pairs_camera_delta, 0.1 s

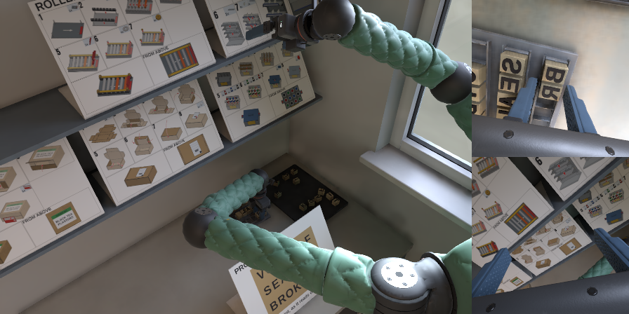R 83 -293 1059, -59 -1 81, 81 3 59, 110. L 98 244 1822, 6 74 67, 55 54 -64, 36. Base. Camera 1442, -5 -74 -67

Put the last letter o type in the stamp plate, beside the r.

R: position x=+0 y=+0 z=+0 | L: position x=+0 y=-3 z=-2 rotation rx=+0.0 ry=-0.1 rz=+0.1
